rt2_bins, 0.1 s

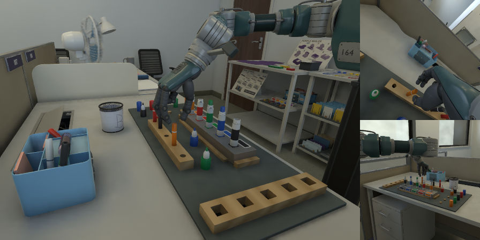R 646 -76 114, 0 0 -100, 100 0 0, 29, tips 15 25 124, 23 68 126, 6 69 125, -10 40 66, -21 39 59. Base. Camera 840 393 304, -38 -85 -36, -92 40 3

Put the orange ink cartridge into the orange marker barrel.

0 128 128 124 128 128 128 178 128 128 128 128 128 128 128 128 128 128 128 128 128 128 128 128 128 128
